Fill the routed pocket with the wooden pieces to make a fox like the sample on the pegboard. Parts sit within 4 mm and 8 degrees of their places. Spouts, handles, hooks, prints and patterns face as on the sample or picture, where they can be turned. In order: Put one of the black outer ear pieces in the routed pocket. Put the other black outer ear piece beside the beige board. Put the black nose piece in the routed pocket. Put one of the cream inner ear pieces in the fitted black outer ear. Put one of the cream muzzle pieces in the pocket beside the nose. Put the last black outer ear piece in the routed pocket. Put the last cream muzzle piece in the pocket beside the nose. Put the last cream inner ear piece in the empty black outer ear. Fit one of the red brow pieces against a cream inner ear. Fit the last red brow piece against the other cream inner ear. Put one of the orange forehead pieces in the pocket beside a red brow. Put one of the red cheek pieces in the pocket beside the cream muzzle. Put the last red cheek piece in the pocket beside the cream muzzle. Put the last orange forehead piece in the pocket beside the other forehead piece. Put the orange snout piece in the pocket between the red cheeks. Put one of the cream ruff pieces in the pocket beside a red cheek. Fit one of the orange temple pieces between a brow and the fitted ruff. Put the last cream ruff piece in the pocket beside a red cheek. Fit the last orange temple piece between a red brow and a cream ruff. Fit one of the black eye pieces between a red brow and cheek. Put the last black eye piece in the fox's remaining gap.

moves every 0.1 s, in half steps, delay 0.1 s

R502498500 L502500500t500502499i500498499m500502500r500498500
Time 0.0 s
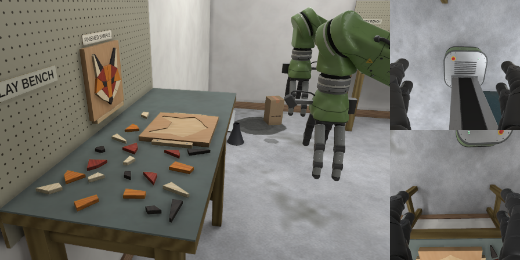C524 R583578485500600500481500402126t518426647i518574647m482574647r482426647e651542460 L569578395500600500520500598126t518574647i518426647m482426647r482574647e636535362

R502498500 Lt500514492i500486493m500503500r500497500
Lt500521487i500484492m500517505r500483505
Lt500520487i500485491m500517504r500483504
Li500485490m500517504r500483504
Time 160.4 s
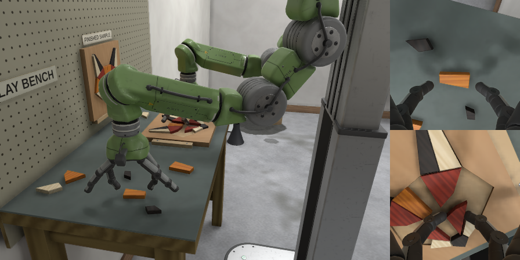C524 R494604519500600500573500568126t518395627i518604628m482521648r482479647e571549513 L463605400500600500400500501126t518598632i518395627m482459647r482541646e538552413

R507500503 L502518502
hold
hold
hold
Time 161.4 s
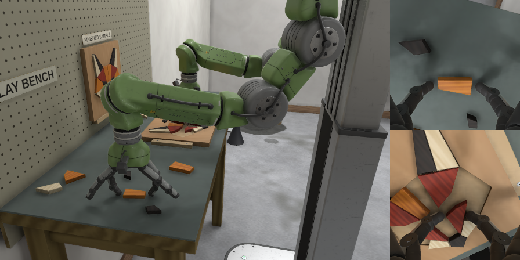C524 R495604520500600500573500568126t518396628i518604628m482526648r482474647e572549513 L463608401500600500400500501126t518598632i518395627m482459647r482541646e539553414

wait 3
Rm500501500 Lm500507500r500494500
hold
Lr500494500
Lm500506500r500495500
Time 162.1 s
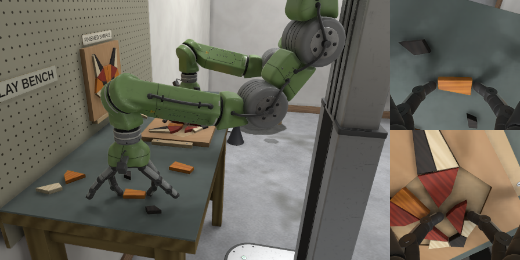C524 R495604520500600500573500568126t518396628i518604628m482526647r482474647e572549513 L463608401500600500400500501126t518598632i518395627m482464647r482536647e539553414

Lm500504500r500495500
hold
Lm500504500r500495500
Lm500507499r500494500
hold
Lr500493499
Lm500507499
hold
R502498502 L502498500
R502490502 L502488500
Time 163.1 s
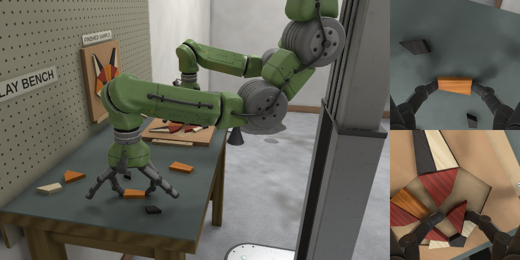C524 R495604520500600500573500568126t518396628i518604628m482526647r482474647e572549513 L463608401500600500400500501126t518598632i518395627m482467647r482533647e539553414

R502482502500502500500 L502474502
R501472504500510500500 L502460508
R499464513500524500500 L505454521
R494466528500550500500 L513456559500502500500
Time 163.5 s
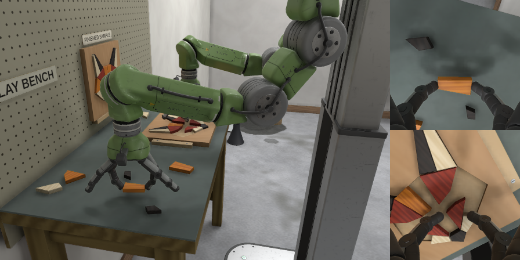C524 R495600520500600500576500565126t518396628i518604628m482526647r482474647e571548513 L463602402500600500400500501126t518598632i518395627m482467647r482533647e538552414

R491472543500576500500 L520464596500506500500
R488482554500598500500 L524476626500508500500
R487488560500606500500 L527486637502508498500
R485494561500608500500 L527492637502506498500
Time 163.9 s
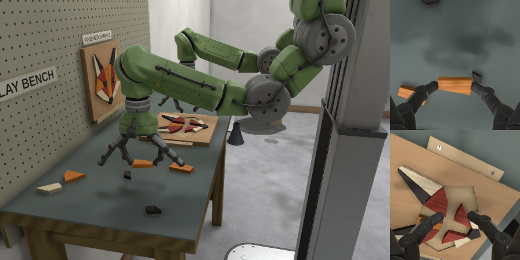C524 R493595529500600500599500513126t518396628i518604628m482526647r482474647e567548514 L467596422499600499400499505126t518598632i518395627m482467647r482533647e542551417

R486496558500608500500 L526496634502506500500
R486498556500608500500 L525500632502508500500
R486498558500608500500 L527500629502508500500e486496528
R486498558500606500500 L527500629502508500500e480494531
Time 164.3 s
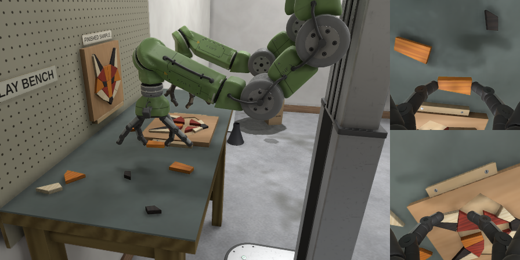C524 R489595542500600500580500440126t518396628i518604628m482526647r482474647e561549517 L472595449500600499400500510126t518598632i518395627m482467647r482533647e542551421

R486498558502606500500 L525500632504506499500
R488500556502606500500 L524500632504506499500
R486500556500608500500 L525502632502508500500
R486502556500608500500 L525504632502508500500
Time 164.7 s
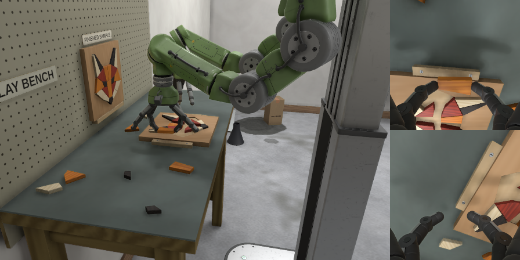C524 R486595554500600500517500401126t518396628i518604628m482526647r482474647e555551522 L477596476500600499401500514126t518598632i518395627m482467647r482533647e537550428

R486500556500604500500 L525504630502506500500
R489502550500596500500 L522504618502506502500
R491502543502584500500 L520502600502506502500
R494500530502562500500 L514502573
